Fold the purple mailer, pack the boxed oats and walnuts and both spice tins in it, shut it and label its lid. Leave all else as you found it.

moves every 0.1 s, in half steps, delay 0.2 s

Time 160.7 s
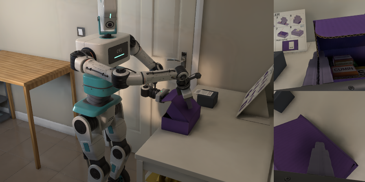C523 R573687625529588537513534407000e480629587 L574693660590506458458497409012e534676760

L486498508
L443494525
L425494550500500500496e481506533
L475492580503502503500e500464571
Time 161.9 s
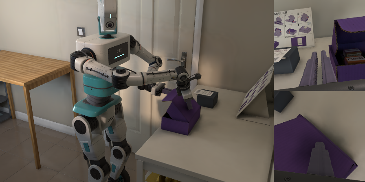C523 R573687625529588536513534407000e480629586 L568691678589510456456497410010e533668776

L527492497515512512497
L549484495529522526490
L545476496531524531500
L527476496530524529500
L511476498528524528500
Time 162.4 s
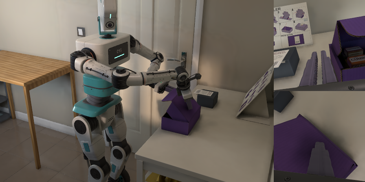C523 R574687625529588536513534407000e480629586 L575688677582527450447503415002e538654784

L504476501526522527500
L495476502526520527500
L485474501527520525500
L471466502527520525500
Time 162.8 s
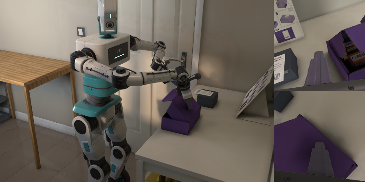C523 R573687625529588536513534407000e480629586 L577682677563556445431508428000e541639788

L456456502526520527500
L436448494524520526500e530466467
L421448482523518524500
L418460457521516519500
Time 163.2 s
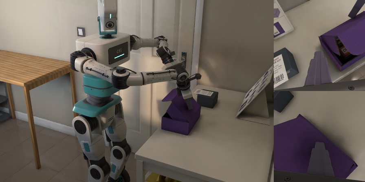C523 R573687625529588536513534407000e480629586 L570673677545573449421507439000e545631785

L424478430516512515500
L437498409509506510500
L450512401506502507500e537502366
L463524406503502503500
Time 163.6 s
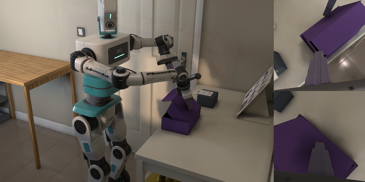C523 R574687625529588536513534407000e480629586 L552666663529585456414503449000e557629760

L475534420
R499502502 L491544447
R497502503 L501548470
R494504504 L507546488
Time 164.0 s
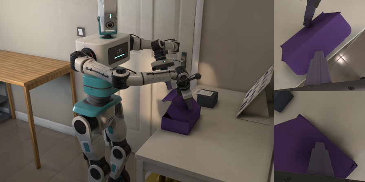C523 R573687625529588536513534407000e480629586 L546671647528586457413503450000e560632740

R494506504 L504544495
R492510503 L503544499
R492510503e496494494 L503544497
R492510503e496494494 L508544497499500497500
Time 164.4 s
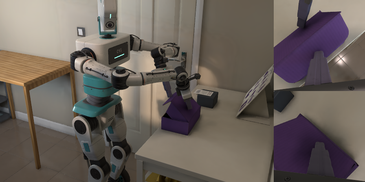C523 R573688626529588536513534407000e479630585 L547681644528586457413503450000e559638741

R492510503e497506497 L510542495495500492500
R492514503e497512497 L504540500493500484500
R492516503e494504493 L497534503492500482500
R492512503e496502494 L495520502494500487500
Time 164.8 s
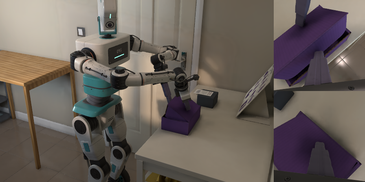C523 R571690626529589536513534407000e478630584 L548690644531583454413505450000e558643742

R495508502e500506500
Re501504503 L503498499
hold
hold
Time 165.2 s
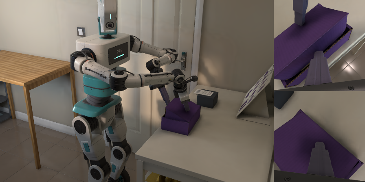C523 R570691627530588536513534407000e477631584 L547694644537579452414510450000e557645743

L481484516
L462470532
L471476525
R497502501
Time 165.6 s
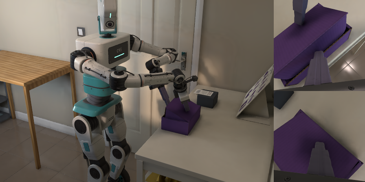C523 R570691627530588536513534407000e477630584 L544692646537579452414510450000e557644744

R496480505
R489454511
R468446526 L498500499
R445462541
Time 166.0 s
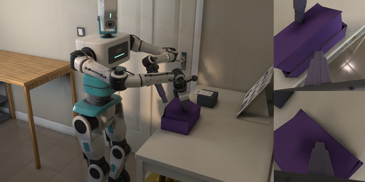C523 R569688628529588536513534407000e477628583 L542690649537579452414510450000e557644744

R444492538e472486472
R456516530e479498481 Le503498499
R471530521
R480536512
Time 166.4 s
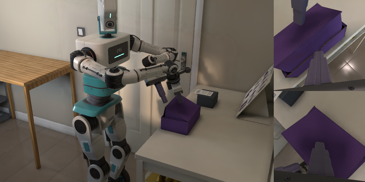C523 R559683635530589536513533407000e471626577 L541690649537579452414510450000e557644743

R486540508501500503500
R490540505 L500500500
R492538503
R495536502
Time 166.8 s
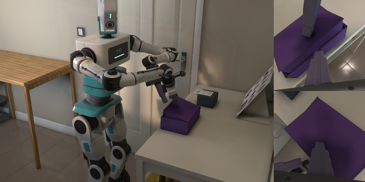C523 R555690637529589536513534407000e470630576 L541690649537579452414510450000e557644743

R497524503
hold
hold
R498468484497508501500 L532494510509508478524
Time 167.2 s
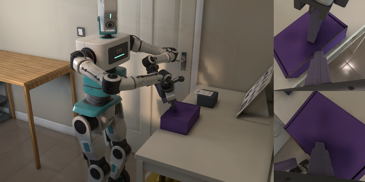C523 R554696638529589536513534407000e469632576 L541690649537579452414510450000e557644743

R497438463494516504510 L567490522519516456500
R497438435489528506509e485446483 L587486530524522443500
R496462417486536508513 L598482534527524435500e506464524
R497472409486540509500 L602480535530526432500e502466529
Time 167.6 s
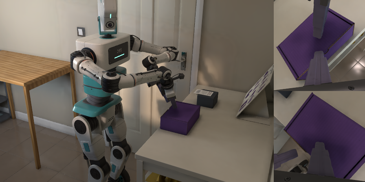C523 R554688632530590531504531405000e467625574 L551688651550574455415533459000e558640745

R496472406486542509510 L602480535531526431500e500470539
R493476407484542509500 L601484537529526430500e496480550
R496474406484542509513 L601480537529526432500e490486558
R496474406485542511500 L600480536529526432500e488486560
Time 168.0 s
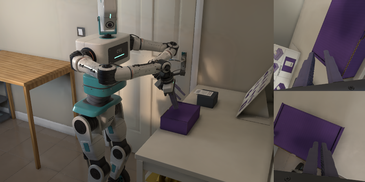C523 R553680610531595508469518407019e464617572 L576684660577547456444583491024e558633754

R495472408485540511506 L595482532527524435500e486488557
R495474408484540509500 L557488520515514461500e490496531
R495476414484538507500 L517494507505504487500
R495484447490524505500 L500498500
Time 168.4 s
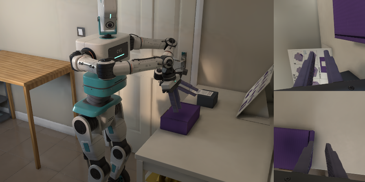C523 R552674589523597489440505420030e465611573 L594681667584521450484598514024e556631765

hold
R500500500
hold
hold
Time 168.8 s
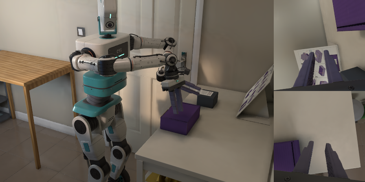C523 R551672582519597482432500427030e466609574 L594680667584520450485598515024e556631765

hold
B498500505
B494500518
R501500503 B488500536
L500498504 B483499551
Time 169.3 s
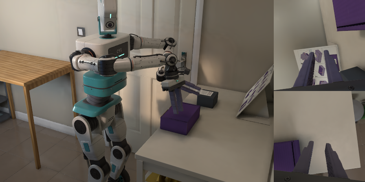C523 R553673585520597483434500425030e467609575 L594681671585521452484598514024e553631768

R500498504 B481499559
R499498502 L499498502 B481499559
L500500500 B483499552
B487499538
